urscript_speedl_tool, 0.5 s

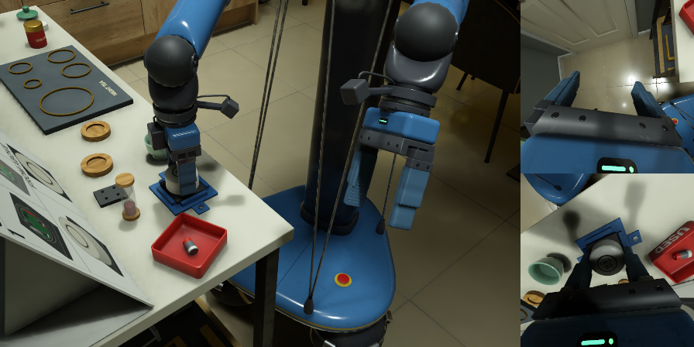R -122 593 685, 0 100 0, 40 0 -92, 57. L 162 458 474, -22 82 -53, -34 45 83, 94. Camera 632, 2 65 76, 100 -3 0

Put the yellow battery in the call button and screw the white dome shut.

speedl(in_tool([0.000, 0.000, 0.001, 0.00, 0.01, 2.08]), a=5) # right
rq_move(127) # right
speedl(in_tool([0.000, 0.000, 0.000, 0.00, 0.00, 0.00]), a=5) # left
rq_move(0) # left
